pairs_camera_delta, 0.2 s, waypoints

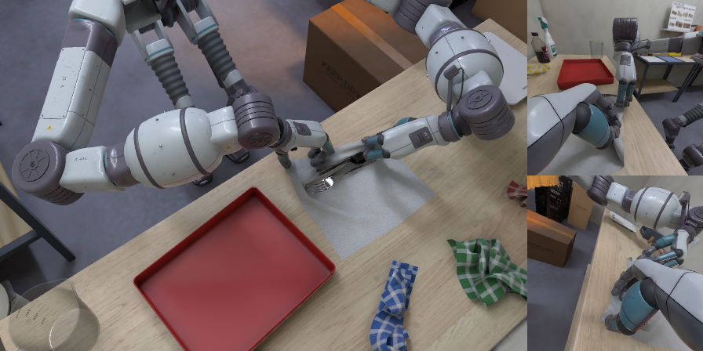R 87 -39 1086, -1 50 87, 95 -25 15, 43, tips 21 26 153, 30 90 154, 6 88 154. L 254 -80 1059, -34 0 94, 81 -51 29, 0, tips 22 -55 149, 29 -67 153, 6 -67 153. Base. Camera 1790, 0 -50 -87

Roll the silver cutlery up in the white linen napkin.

R: position x=+3 y=+1 z=+3 rotation rx=+0.2 ry=-0.4 rz=-0.1 grip=-12 thumb thumb_x=+0 thumb_y=+7 thumb_z=+0 index index_x=+0 index_y=-5 index_z=+0 middle middle_x=+0 middle_y=-6 middle_z=+0 | L: position x=+0 y=+1 z=+0 rotation rx=-0.7 ry=+0.4 rz=-0.2 thumb thumb_x=+3 thumb_y=-20 thumb_z=-10 index index_x=+0 index_y=+17 index_z=-8 middle middle_x=+0 middle_y=+6 middle_z=-3 | base forward=+1 left=+0 turn_left=+0.0
